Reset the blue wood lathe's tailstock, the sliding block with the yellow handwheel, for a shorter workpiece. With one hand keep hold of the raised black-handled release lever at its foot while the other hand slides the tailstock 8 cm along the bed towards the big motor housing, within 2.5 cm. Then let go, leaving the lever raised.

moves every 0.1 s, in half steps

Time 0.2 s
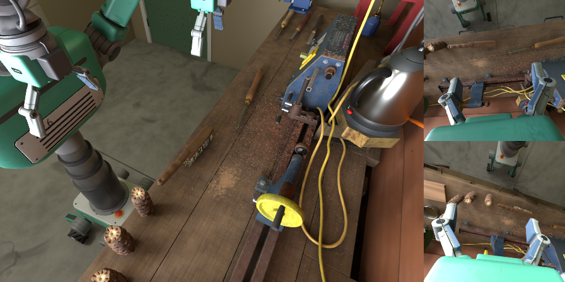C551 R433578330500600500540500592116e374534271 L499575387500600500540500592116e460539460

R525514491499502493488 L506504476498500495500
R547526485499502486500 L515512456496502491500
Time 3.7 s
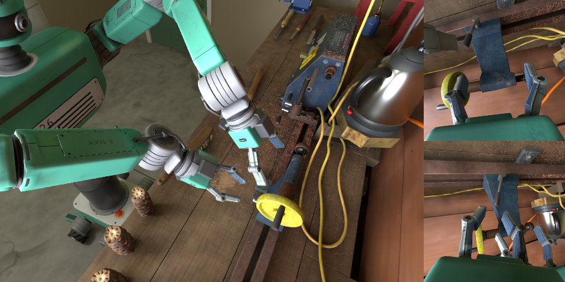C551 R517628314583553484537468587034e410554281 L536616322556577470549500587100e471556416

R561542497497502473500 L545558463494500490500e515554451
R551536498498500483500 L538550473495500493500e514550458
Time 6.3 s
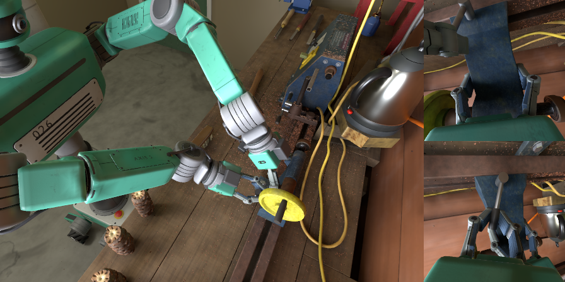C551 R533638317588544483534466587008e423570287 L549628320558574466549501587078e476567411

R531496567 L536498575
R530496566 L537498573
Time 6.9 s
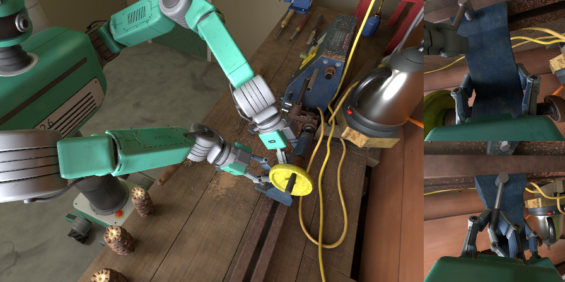C551 R540638330588544482534466588007e428574299 L556628333558574466549502587078e480566422

R495496504
L503498511504498497500
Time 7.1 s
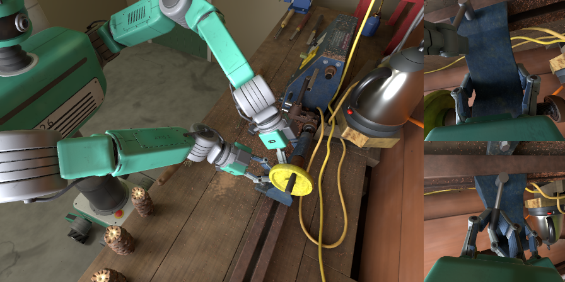C551 R540638330588544483534466588007e429574299 L556628333558574466549502587078e480566422

hold
hold
R495496504500500500526 L501498510504498497521
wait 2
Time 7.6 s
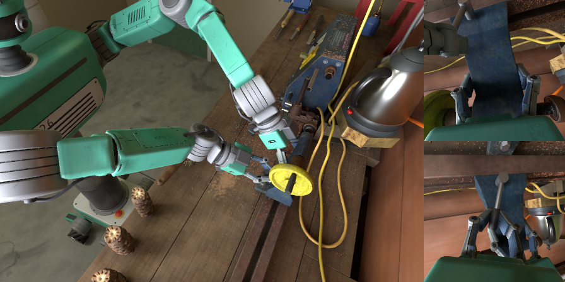C551 R540638330588544483534466588007e429574299 L556628333558574466549502587078e480566422

hold
hold
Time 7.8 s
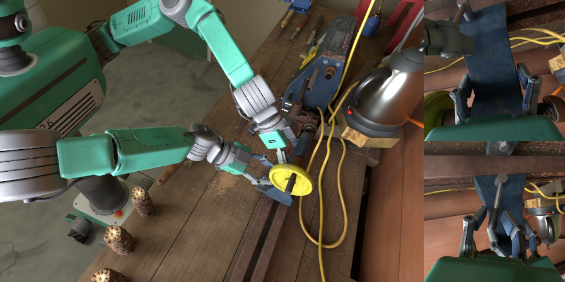C551 R540638330588544483534466588034e428574299 L556629334558574467549501587092e480566422

hold
R495496497 L497494501
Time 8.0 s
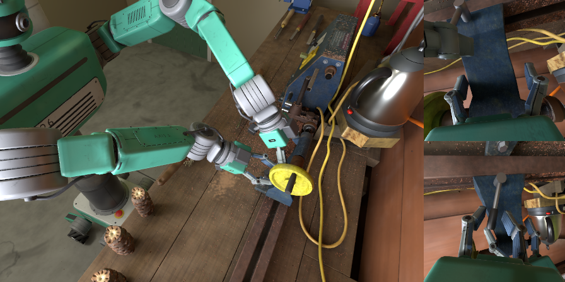C551 R540638331588544483534466588034e428574299 L556629335559574467549500587100e480566422

R485488499 L491484504
R473478499 L479474509
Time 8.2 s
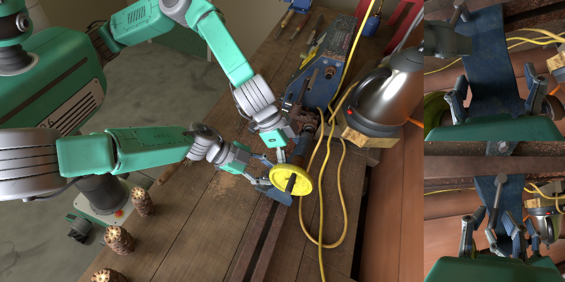C551 R539637331588544483534466588034e428573298 L556628335559574467549500587100e479565422

R455464496 L464458519
R439456491 L456444526e480458528
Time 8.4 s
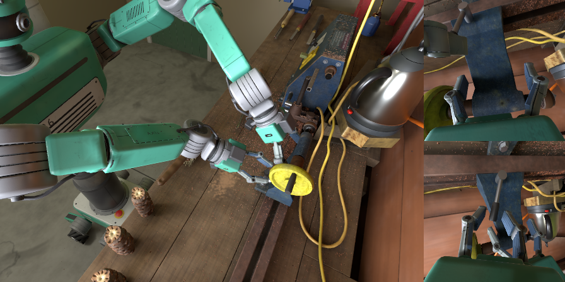C551 R535634330588544483534466588034e426569296 L553624337559574467549500587100e478561425

R429452488 L453434531e476452535
R424450485 L451432535e477456542
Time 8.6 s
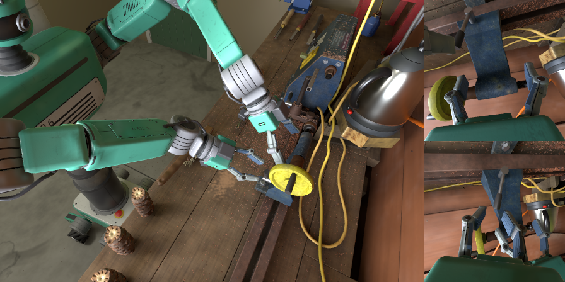C551 R527629329588544483534466588034e421563293 L548617340559574467549500587100e474555429

R423450483 L452434538e477460547
R423454483 L453434540e477464547
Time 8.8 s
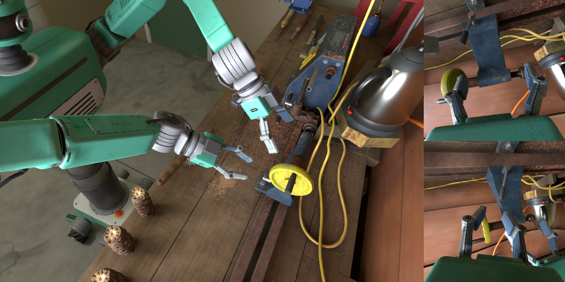C551 R519624327588544483534466588034e416556289 L543610344559574467549500587100e471549435

R423454483 L455432541e476468548
R426456482 L457436540e477472547
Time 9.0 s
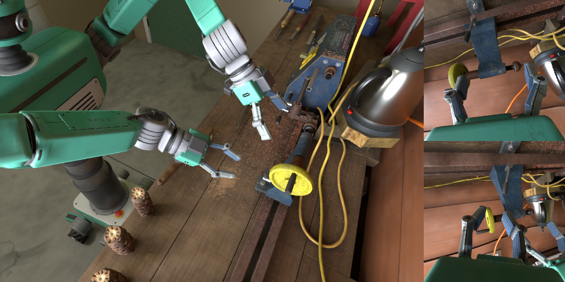C551 R511619326588543483534466588034e410551285 L538603349559574467549500587100e468545441

R438464484 L466448534e482480536
R455474487 L475462525e488488526
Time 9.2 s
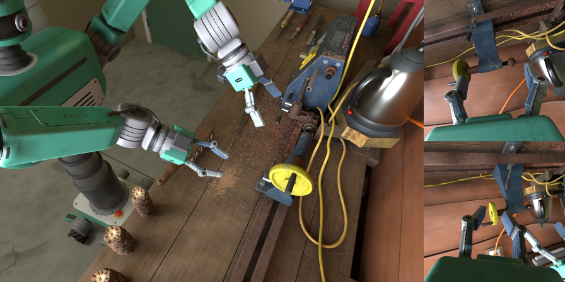C551 R504615324588543483534466588034e404547283 L534597353559574467549500587100e465542446

R477488492 L487482511
L496492503
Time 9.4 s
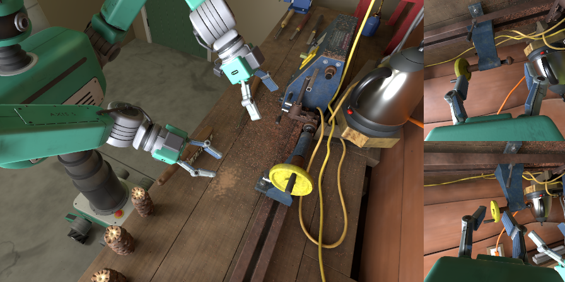C551 R501614323588544483534466588034e402545281 L533595355559574467549500587100e464541448

hold
hold
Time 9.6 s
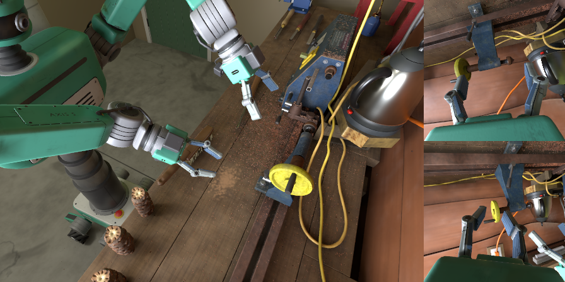C551 R501614323588544483534466588034e402545282 L533595355559574468549500587100e464541448

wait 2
L496496498
R496496498
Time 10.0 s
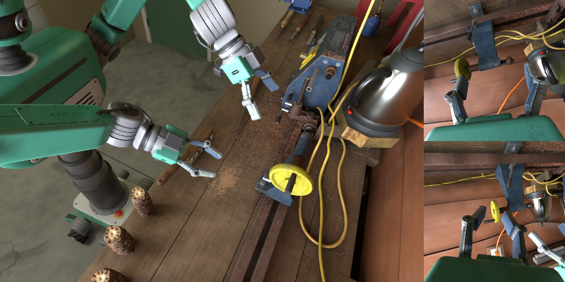C551 R501614323588544483534466588034e402545282 L533595354559574468549500587100e464541448

L496496498
hold
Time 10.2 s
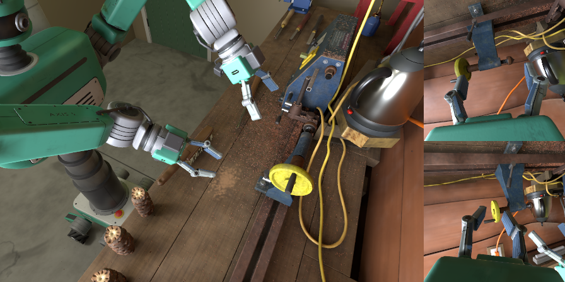C551 R501614323588544483534466588034e402545281 L533595354559574468549500587100e464541447

R497496501 L496496498
hold
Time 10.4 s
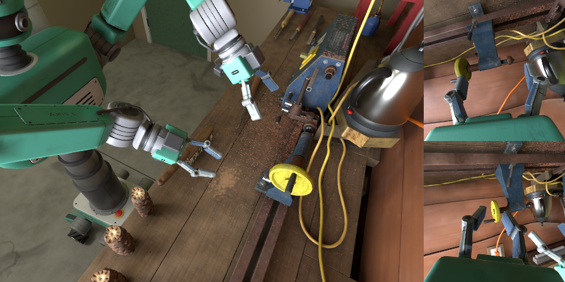C551 R501614323588544483534466588034e402545282 L533595354559574468549500587100e464541447

hold
hold
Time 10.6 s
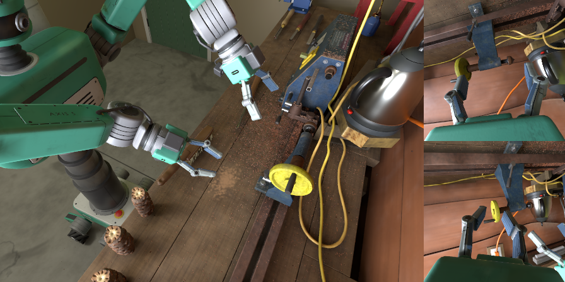C551 R501614323588544483534466588034e402545282 L533595354559574468549500587100e464541447

hold
hold
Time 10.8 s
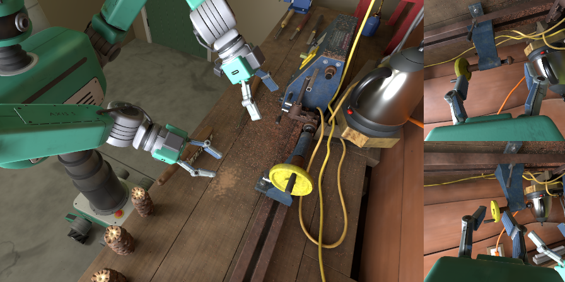C551 R501614323588544483534466588034e402545282 L533595354559574468549500587100e464541447

hold
hold
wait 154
done
